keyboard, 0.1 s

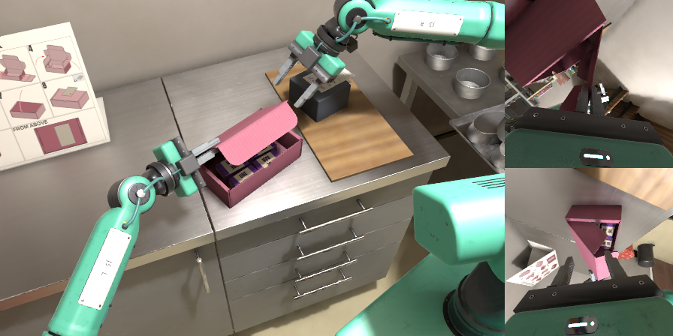R 56 605 729, -59 79 -16, 64 34 -68, 60. L -106 647 609, 68 15 72, -41 -73 54, 5. Base. Camera 786, -3 76 64, 100 4 0

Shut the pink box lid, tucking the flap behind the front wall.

R> a16 r1 s15 k1 l3 z3 L> x5
